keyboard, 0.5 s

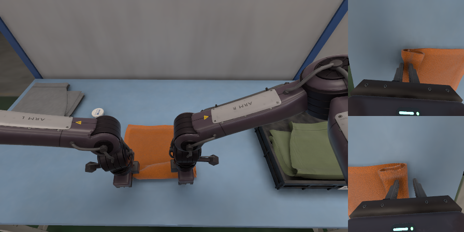R 34 622 251, 0 100 6, 5 6 -100, 38. L -157 613 248, -1 99 16, -4 -16 99, 14. Base. Head 0 49. Camera 645, 0 75 66, 100 0 0

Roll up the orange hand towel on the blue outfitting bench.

R> f2 s1 i7 L> x2
